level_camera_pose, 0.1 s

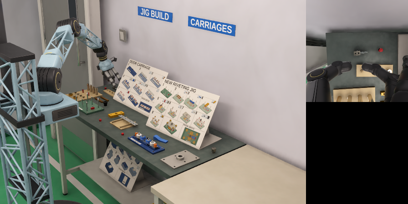R -315 945 2835, 23 97 12, 55 -3 -84, 25, tips 0 -25 158, 30 125 157, 0 23 160, -30 125 157. Base. Camera 1011, 0 36 93, 100 0 0
R421736959523597512555497416025t500500500i500500500m500500500r500500500 B500500500

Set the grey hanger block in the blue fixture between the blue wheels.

R426741962520597517565500424024
